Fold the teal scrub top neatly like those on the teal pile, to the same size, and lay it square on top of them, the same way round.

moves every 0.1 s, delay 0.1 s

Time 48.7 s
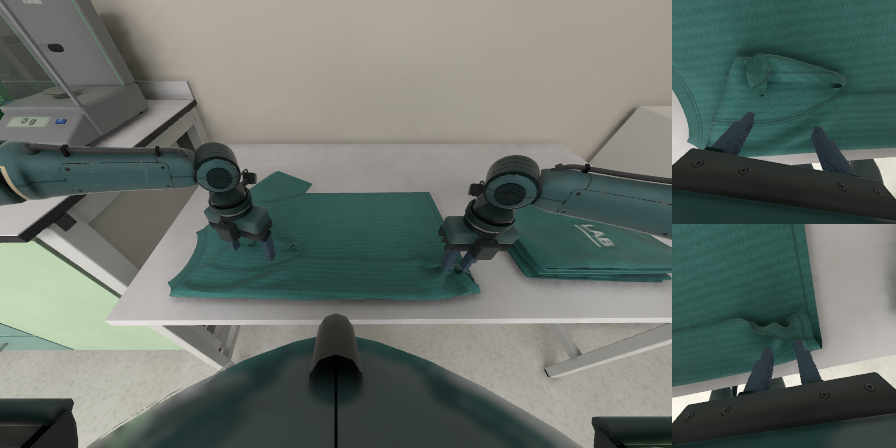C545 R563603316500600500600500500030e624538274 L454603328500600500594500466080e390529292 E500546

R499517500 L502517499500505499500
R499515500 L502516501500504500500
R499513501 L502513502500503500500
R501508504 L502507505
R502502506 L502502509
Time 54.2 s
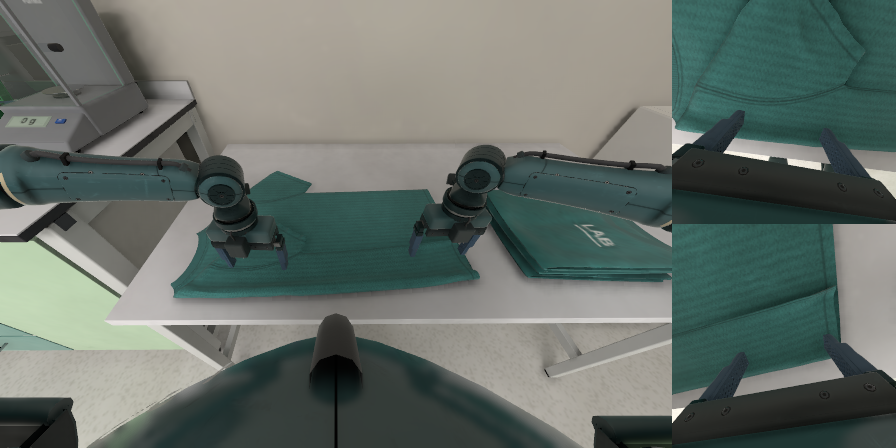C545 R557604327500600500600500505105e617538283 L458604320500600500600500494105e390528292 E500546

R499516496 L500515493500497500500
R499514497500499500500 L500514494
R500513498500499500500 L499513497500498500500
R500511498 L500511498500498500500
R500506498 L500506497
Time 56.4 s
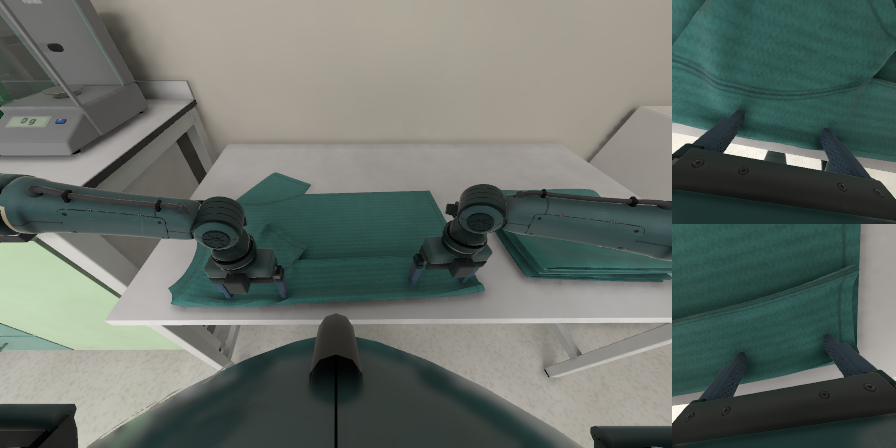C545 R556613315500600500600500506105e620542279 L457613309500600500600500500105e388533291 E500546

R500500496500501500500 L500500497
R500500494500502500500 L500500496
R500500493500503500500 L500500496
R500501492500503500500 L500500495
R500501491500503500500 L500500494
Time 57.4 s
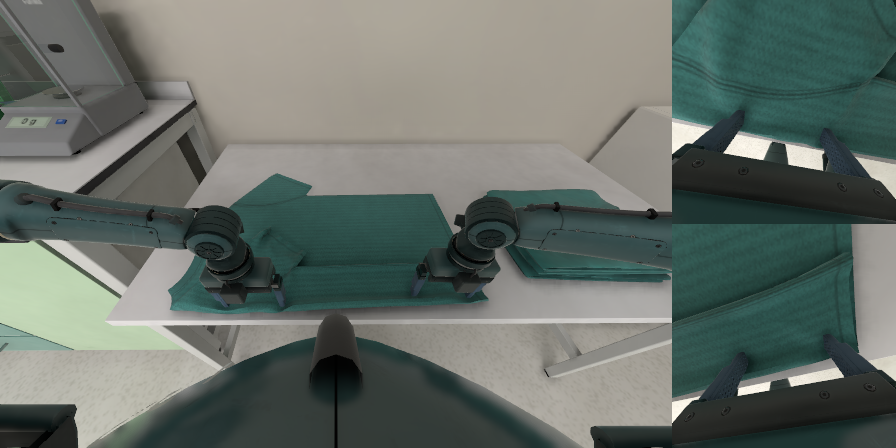C545 R556613307500600500600500497105e622542275 L457613304500600500600500500105e387533290 E500546

R500499495500502500500 L500499497
R500494497500501500500 L500493499
R500487500 L500487500
R500482502500499500500 L500482502
R501480504 L499480504
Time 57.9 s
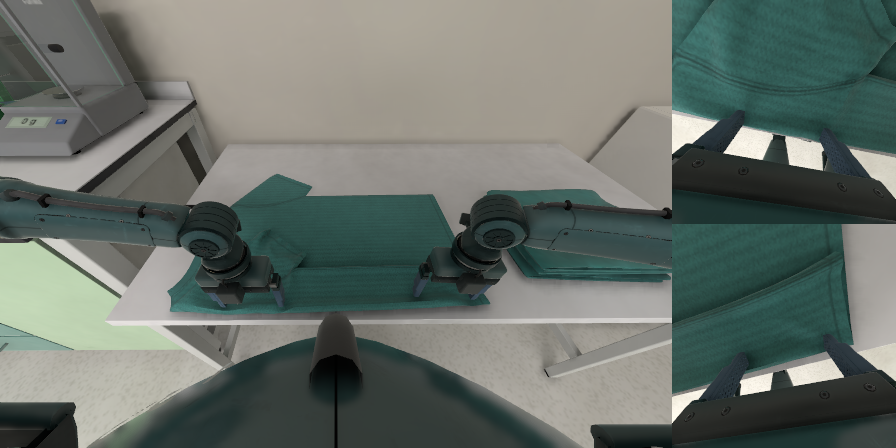C545 R556609306500600500600500495105e623541274 L457609303500600500600500500105e387532289 E500546

R502480507500499500500 L498480507
R502480511500499500500 L498481511
R502481513499499500500 L498482513
R503482514500498500500 L498482514
R503484515 L498484515
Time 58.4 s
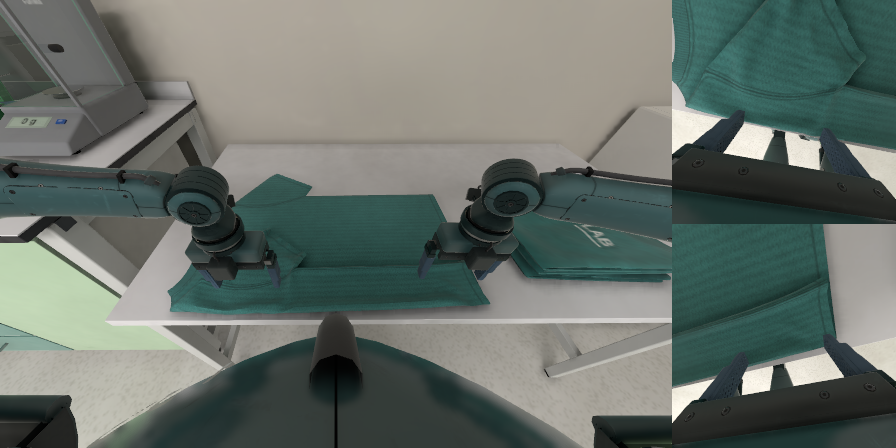C545 R558597312500600500600500498105e623537275 L456597309500600500600500500105e386526287 E500546

R503486515500499500500 L498486516e504491501
R504488516e496493505 L498488516
R504489516500499500500e495492506 L497490517
R503492515 L497492517
R503494515500499500460 L497494518500500500460
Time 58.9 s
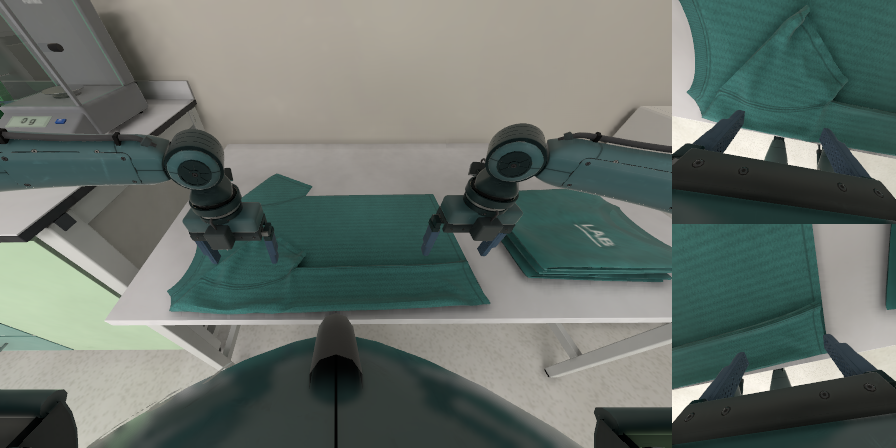C545 R560591320500600500600500499105e621534277 L455591318500600500600500500105e387523288 E500546

R504495516500499500460 L497495519500500500460
R504496516500500500460 L497497520500500500460
R504497516500500500460 L497498521
R504498517500500500460 L497498522
R504498519500500500460 L496498524500500500460
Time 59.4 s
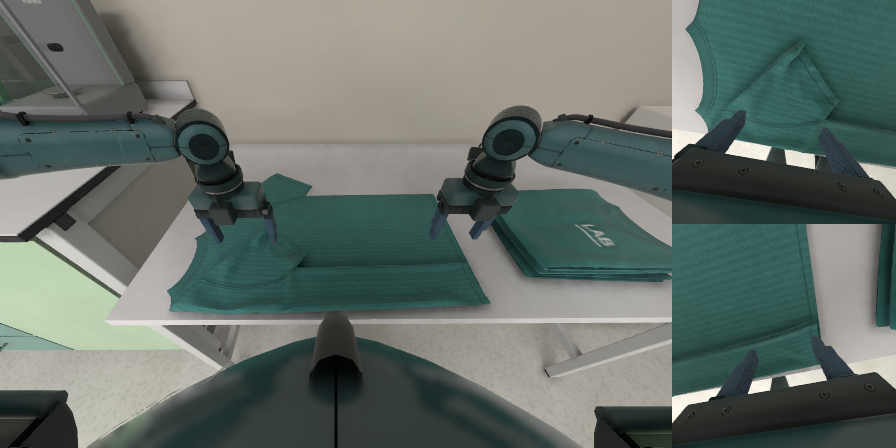C545 R561589328500600500600500500070e620533280 L454589328500600500600500500097e389523290 E500546

R504498520501500499464 L495499526500500500460
R505499520 L495499528500500500460
R505499520500500500500 L496498529500500500460e511498509
R505498521 L496498529501500500464e512496509
R504498521 L495498529e512500510
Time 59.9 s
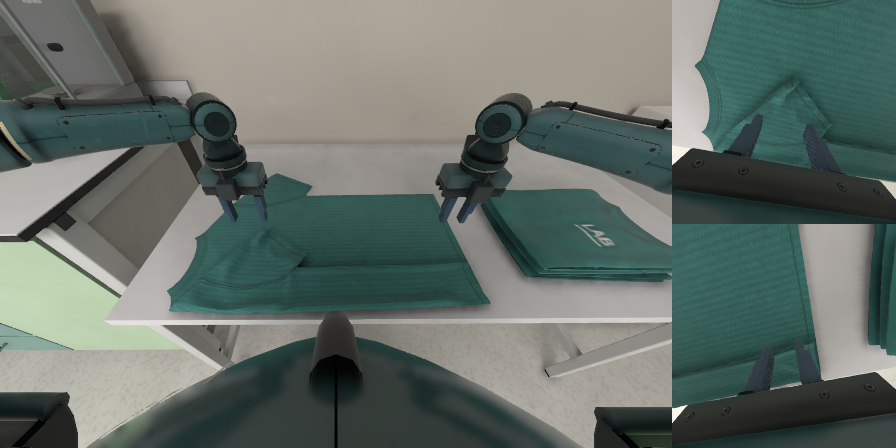C545 R564588341500600500600500500029e615533286 L451588345500600500600500500048e395523295 E500546

R504499520 L495499528500500500500e512503510
R505499519 L495500527
R505499518 L496500525
R504498517 L496499524
R503499516 L496498523
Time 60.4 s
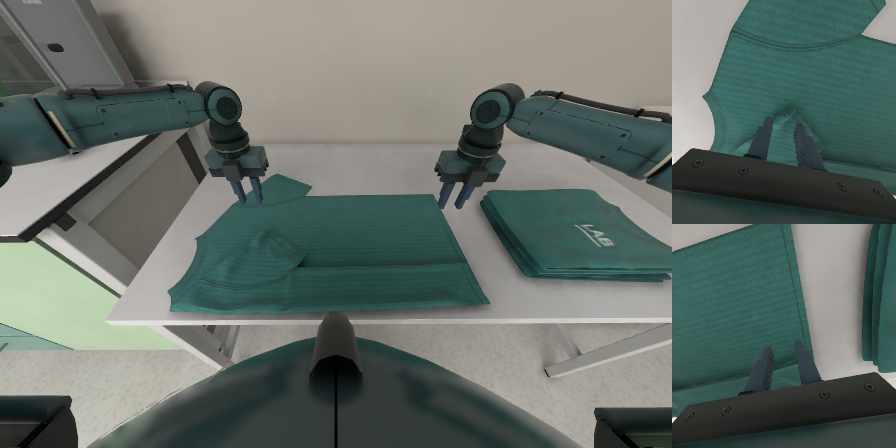C545 R567587350500600500600500500029e612533289 L449587359500600500600500500030e400525300 E500546

R503499515 L497499520
R502500509 L498500512
hold
hold
hold
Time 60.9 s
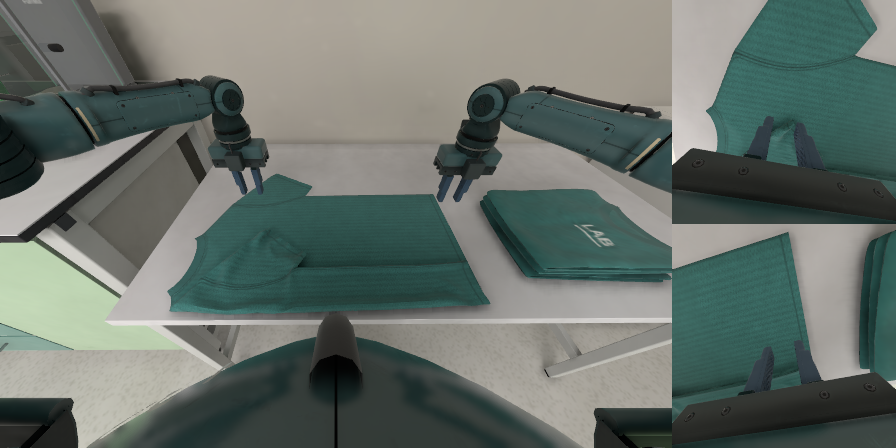C545 R568587355500600500600500500029e608533292 L448587365500600500600500499030e405526303 E500546

hold
R498499500 L498500499500499500500 B500500498
R495499501500499500500 L495500497 B501499496
R491500501 L491500495500498500500 B503499493
R488501501500498500500 L488500493500498500500 B504498490
R486500502500497500500 L485500491500498500500 B504498487
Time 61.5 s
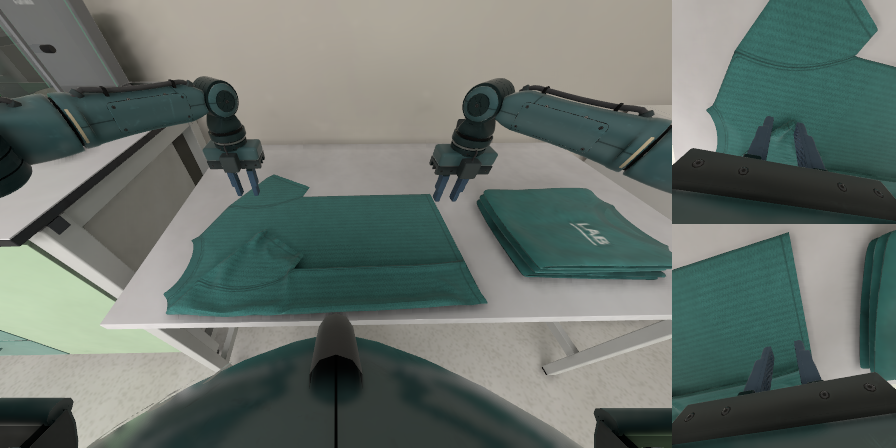C545 R565587356500600500600500501029e607533293 L445587364500600500600500502030e403526301 E500546

R483500502500497500500e491496507 L483499489500497500500e484495488 B505497485
R480500502500497500500 L480499487500496500500 B506497482
R479500502500496500500 L479500485499496500500 B506497481
R478500501500496500500 L477500484499496501500 B506496479
R476500501500496500500 L476500483500496501500 B507496478
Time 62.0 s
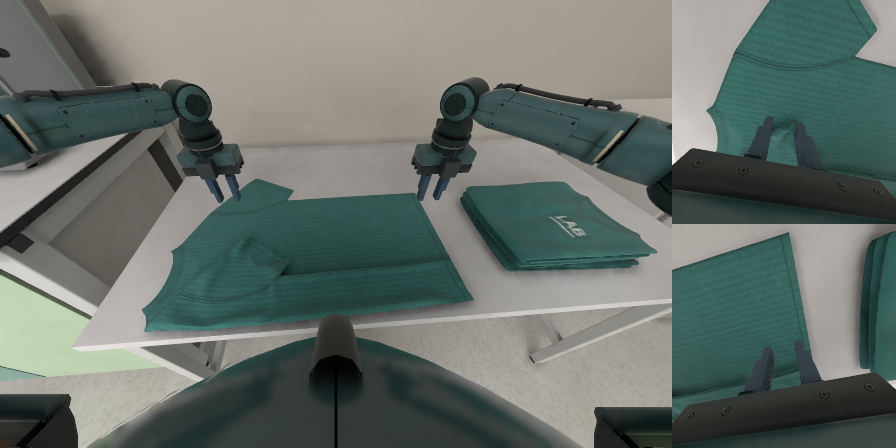C545 R554587357500600500600500508029e601532298 L434587357500600500600500508030e393525294 E500546

R476500501500495501500 L477500482500496500500 B507496478
R475500500500495500500 L476500482500495500500 B507496478
R476500499500496500500 L477500482500496500500 B507496478
R477500499500496500500 L479500482500496500500 B507496479
R478500499500496500500 L480500483500496500500 B506496480
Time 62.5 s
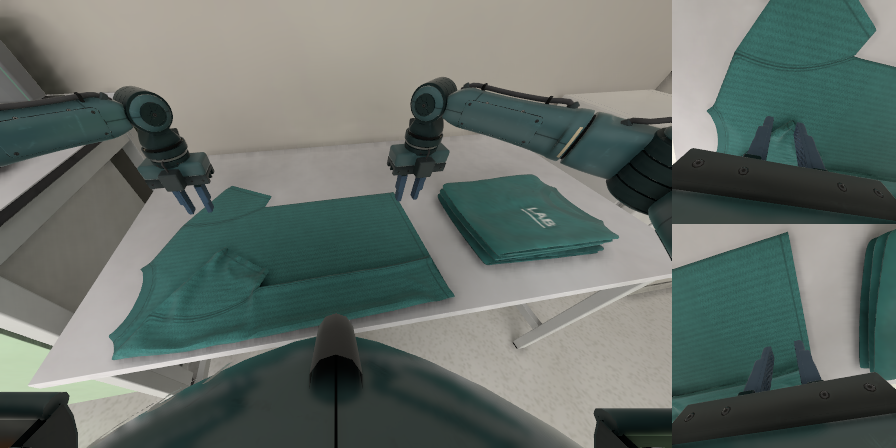C545 R541587357500600500599500516029e593533303 L421587347500600500599500516030e382526282 E500546

R480500499500496500500e487497506 L481500484500496500500 B506497481
R481500499500497500500e488496505 L483500484500497500500e489498482 B506497483
R483500499500497500500 L485500487499497500500e491497484 B505497485
R487500499 L488499489e493502488 B504498488
R490500499500498501500 L491500491500498500500 B503499490
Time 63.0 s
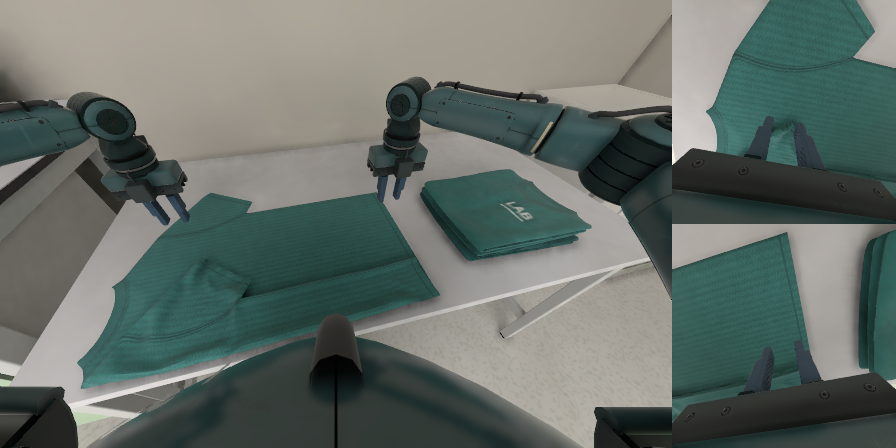C545 R531587356500600500597500523029e586531306 L412587339500600500597500523030e375526272 E500546

R492499499 L493501494 B502499493
R496500499 L497500497 B501499496
hold
hold
R500501501500497500500 L499501503500503500500
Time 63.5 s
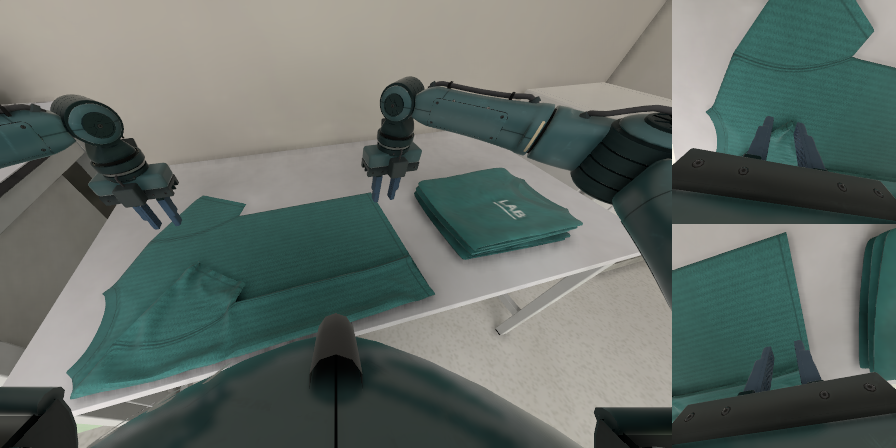C545 R528586356500600500597500524029e585532307 L409587336500600500597500524030e373527270 E500546

R501502503500494500500 L499502505500506500500
R501502504500492500500 L499503507500508500500
R501502504500491500500 L498502508500509500500
R501503505500490500500 L498502508500510500500
R501503505500489500500 L498503509500511500500
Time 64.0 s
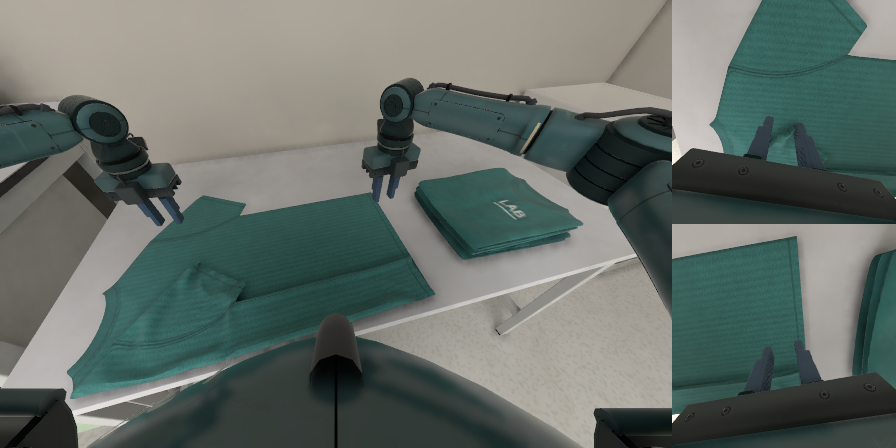C545 R529588358500600500592501539029e584533307 L408588340500600500600500509030e375527272 E500546

R501503505500488500500 L497504510500512500500
R501503506500487500500 L497504510500513500500
R501504506500487500500 L497503511500513500500
R501504506501486500500 L497504511500513500500
R501504506501485500500 L497504512500514500500
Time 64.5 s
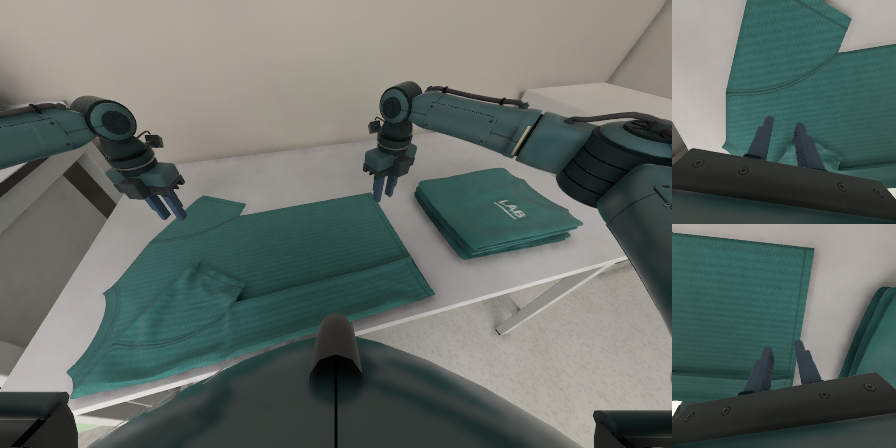C545 R529589361499600499581501558029e583534308 L407589345500600500599500487030e377528276 E500546

R502504507500485500500 L497504513501515500500
R502505507500485499500 L497505513501516500500
R501505507500485499500 L496505513500516500500
R501504507500484500500 L496504513500515500500e507498509
R501504507500484500500 L497505513500516500500
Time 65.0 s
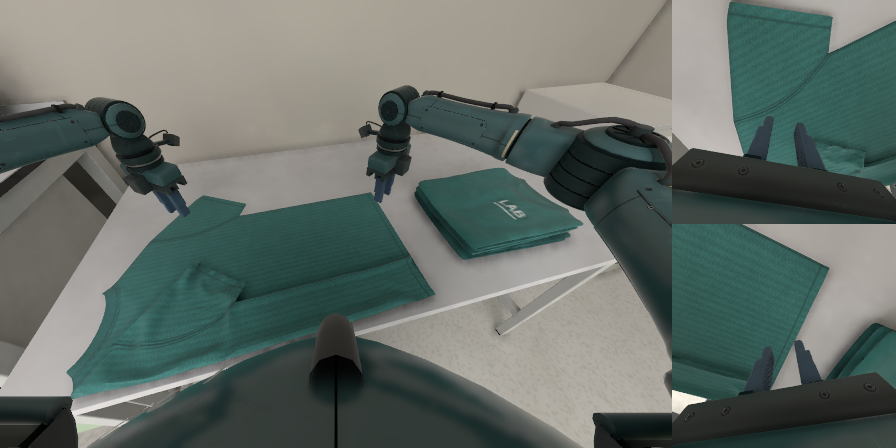C545 R530592364500600500561500579029e580536309 L405592353500600500591500459030e380529281 E500546

R502504507500484500500 L496504513500516500500
R501505508500484500500e495500502 L496505513500516500500
R501505508500484500500e494500501 L497505514501516500500
R501504507501484500500e496501501 L497505514501516500500
R502504507501484500500e495502502 L496505513500516500500
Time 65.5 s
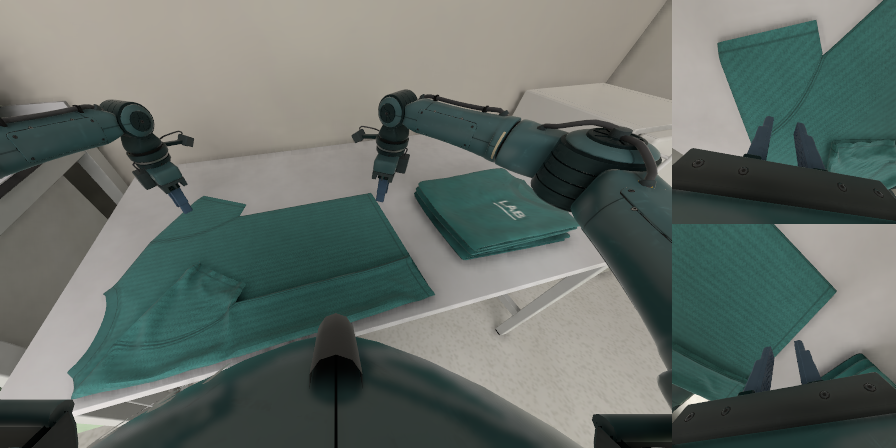C545 R531595369500600499534501594029e577536310 L403595360500600500574500433030e384530287 E500546

R502504507500484500500e494501502 L496503512500515500500
R501504506500485500500 L497504512500514500500
R501504506500486500500 L497504512500514500500
R501504506500487500500 L497504511500513500500
R501504506500487500500 L497504510501513500500
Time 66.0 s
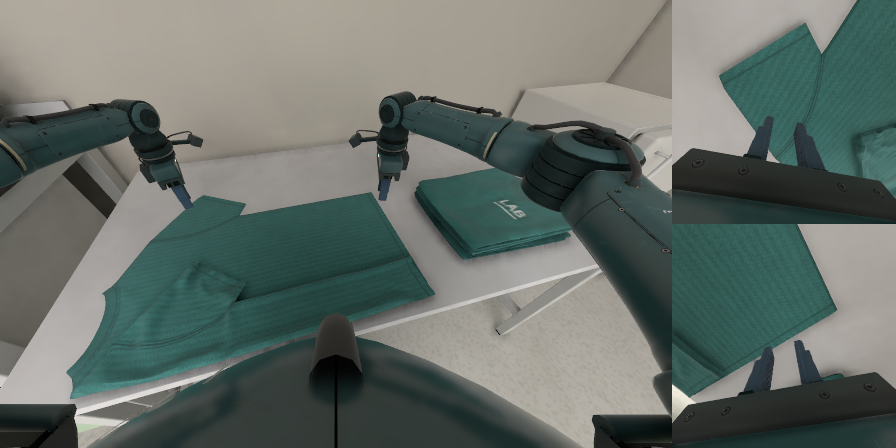C545 R531596372500600500505500600029e574537310 L401596367500600500552500415030e390532292 E500546

R501503505500488500500 L497504510501512500500
R501503505500489500500 L498503510500511500500
R501503505501490500500 L498503508500510500500
R500503504501491500500 L498503507500509500500
R501502503500492499500 L498502507500508500500
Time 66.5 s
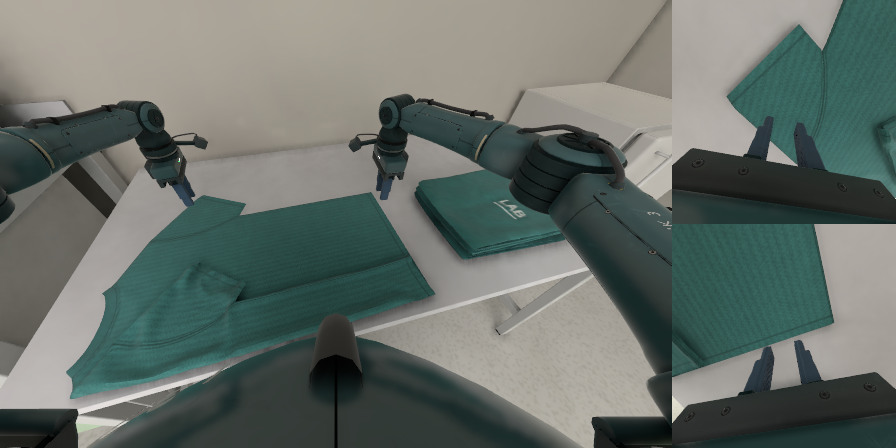C545 R532598375500600500484500599029e571539311 L400598372500600500533500406030e395534297 E500546

R501502503500493499500 L499502506500507500500
R501502502500496500500 L499502503500504500500
hold
hold
hold
B504501500
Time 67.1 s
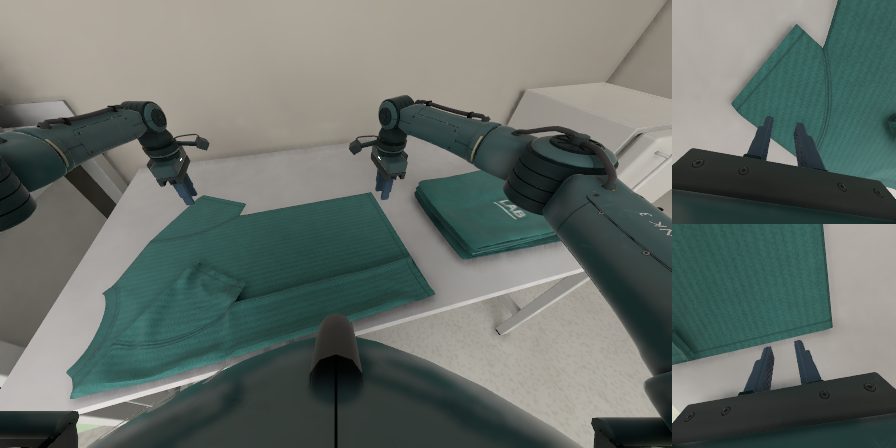C545 R532599376500600500475500597029e570539311 L399599374500600500525500403030e398536299 E500546

B516504500
B530508500
B537510500
B533509500
L500499500 B519505500
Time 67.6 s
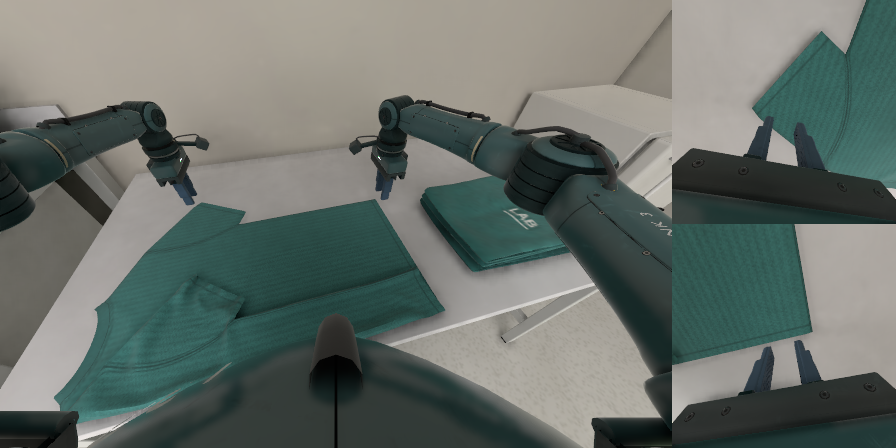C545 R532599376500600500476500597029e570539311 L399599374500600500525500403030e398536299 E500546

hold
R500498499
hold
hold
hold
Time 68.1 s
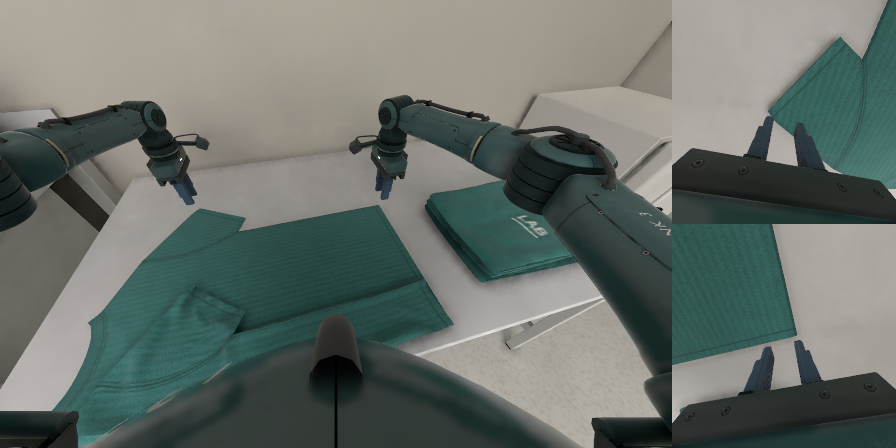C545 R532599376500600500476500597029e569539311 L399599374500600500525500403030e398536299 E500546

hold
R500502500500500500503 L500502500500500500503
R500505500 L500505500
R500507499 L499507500
R500508499 L499508500
R500509499 L499509500
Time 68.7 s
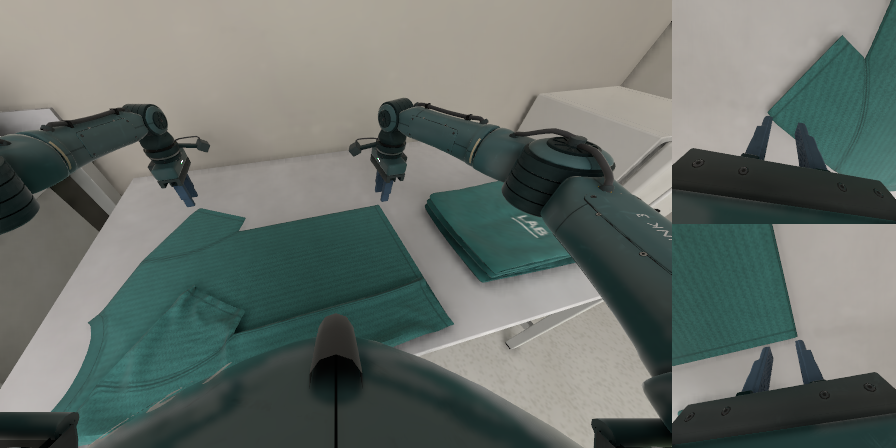C545 R532601376500600500476500597032e569541311 L399601374500600500525500403033e398537299 E500546

R500510499 L499510500
R499511499 L499510500
R499511499 L500510500
R500511499 L500511500
R500511499 L499511500
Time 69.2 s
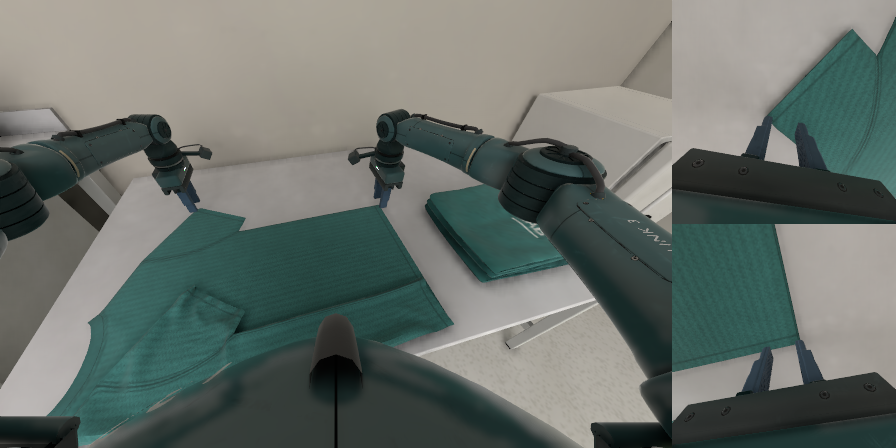C545 R532606375500600500476500597032e569543311 L399606374500600500525500403033e399539299 E500546

R500511499 L499511500
R499510499 L499510500
R499509499 L499509500
R500508499 L499508500
R500507500 L500507500
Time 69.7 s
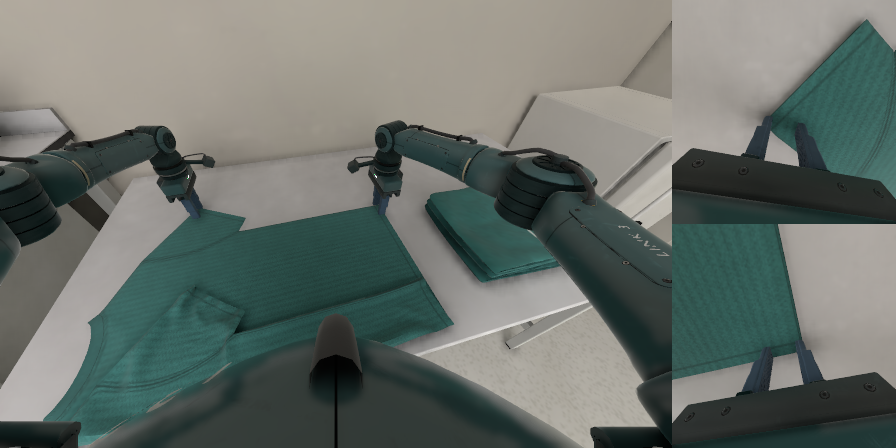C545 R531612375500600500476500597032e569547311 L398612374500600500525500403033e400543300 E500546

R500505500 L500506500500500500497
R499503500500500500497
hold
R500502500
hold
